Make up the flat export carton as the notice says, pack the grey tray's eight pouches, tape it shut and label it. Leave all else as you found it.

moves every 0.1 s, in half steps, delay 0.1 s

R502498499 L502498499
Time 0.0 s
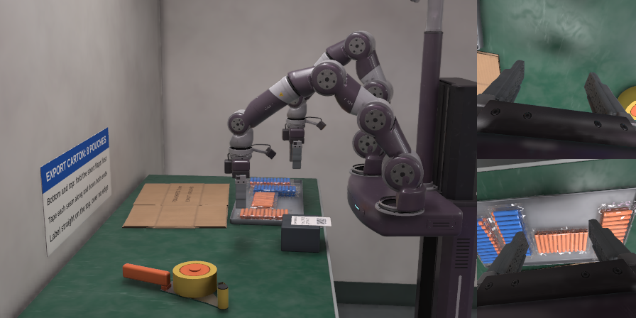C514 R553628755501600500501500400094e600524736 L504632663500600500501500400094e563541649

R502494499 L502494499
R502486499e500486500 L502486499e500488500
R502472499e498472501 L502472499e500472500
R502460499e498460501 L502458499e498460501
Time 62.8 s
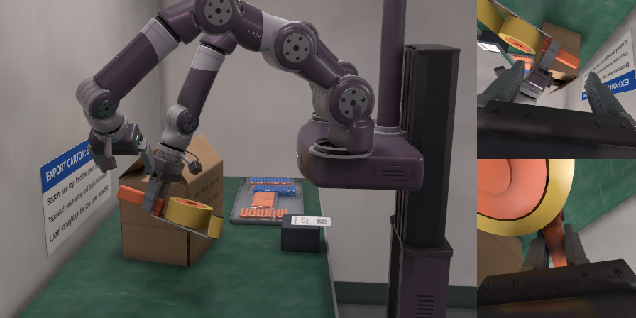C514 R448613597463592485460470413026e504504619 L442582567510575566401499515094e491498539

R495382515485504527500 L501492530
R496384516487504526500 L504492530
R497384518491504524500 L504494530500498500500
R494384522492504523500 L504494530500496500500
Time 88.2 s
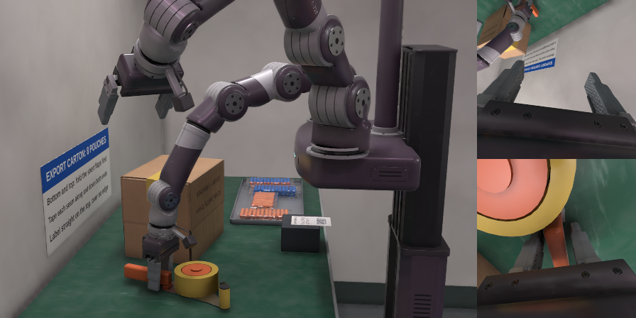C514 R454664594493600504459501409043e495551611 L456542502462571560415500447094e521480517

hold
R503496501500500500522
hold
hold
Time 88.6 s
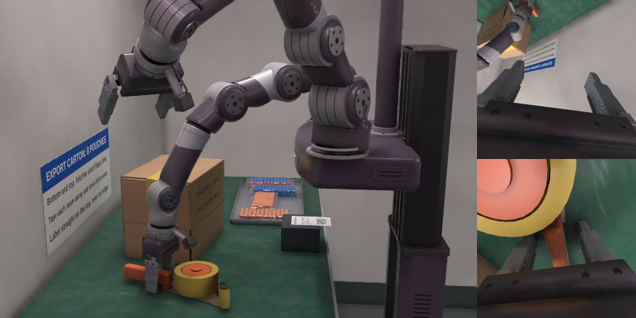C514 R454664594493600504459500409065e495551611 L456542502462571560415500447094e521480517

hold
R501482502
R503454501
R504424500
R506406499
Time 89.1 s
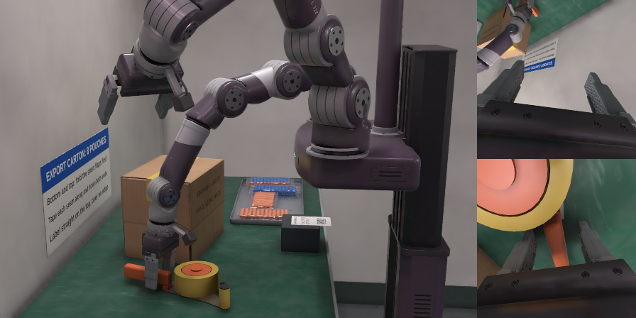C514 R454660594493600504459500409065e495547611 L456542502462571560415500447094e521480517

R504394500
R505388501
R504410502
R504452502
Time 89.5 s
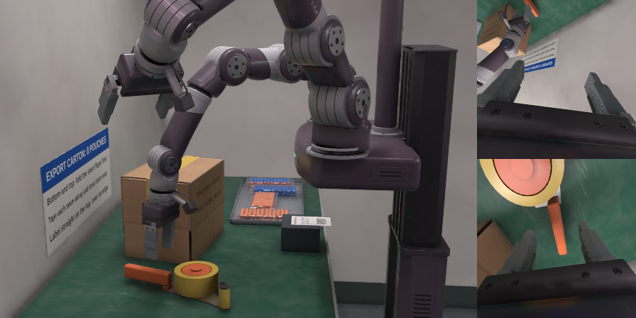C514 R454639593492600503459500409065e497527612 L456542502462570560415500447094e521480517

hold
hold
hold
hold
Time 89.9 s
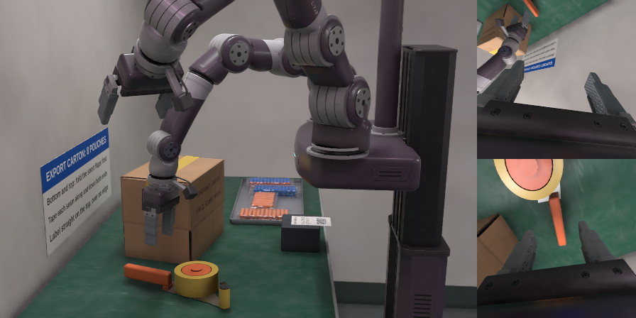C514 R454634593493600504459500409065e498522612 L456542502462571560415500447094e521480517

R503452501
R503404501
R503378501
R504382502
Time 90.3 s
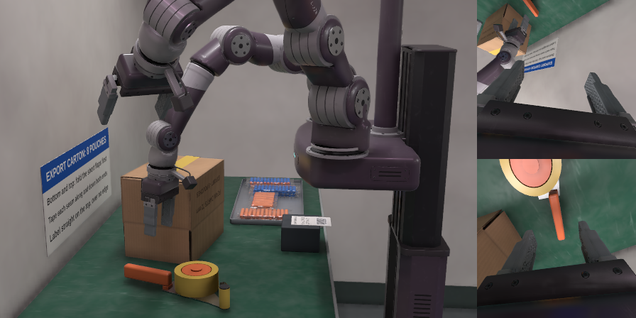C514 R454625593492600504459500409065e500515613 L456542502462571560415500447094e521480517

R502382503
R502382503
R501380502
R504386502
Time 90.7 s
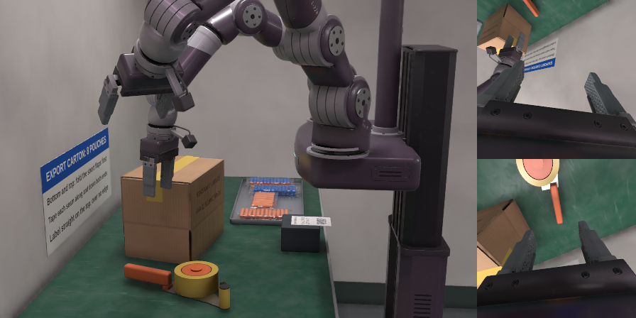C514 R454600593492600503459500409065e506499617 L456542502462570560415500447094e521480517

R504414502
R504444502
R503460501
R501464502
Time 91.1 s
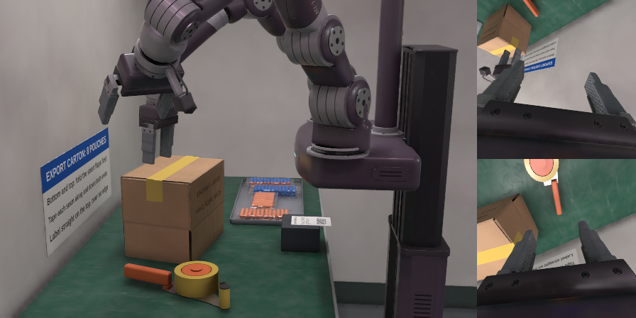C514 R454583593492600504459500409065e512491620 L456542502462570560415500447094e521480517

R502464503
R502464503498500501500
R506472503499500503500
R506486503
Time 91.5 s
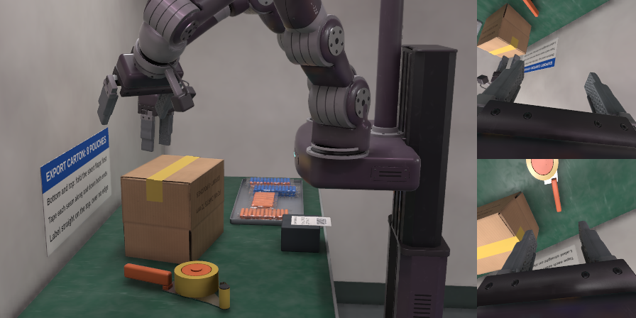C514 R454576593493600503459500409065e514488621 L456542502462571560415500447094e521480517

hold
hold
hold
hold
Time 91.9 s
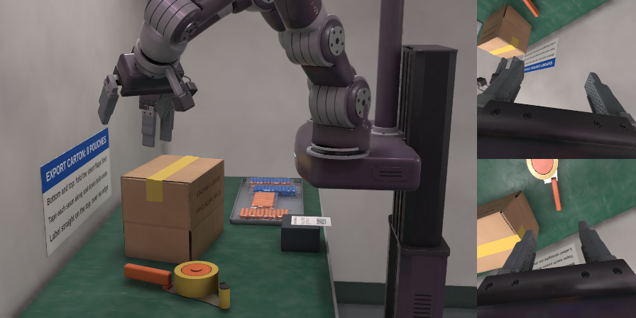C514 R455574593492600503459500409065e515487621 L456542502462571560415500447094e521480517

B500497498
B501487489
B502471476
B503457464
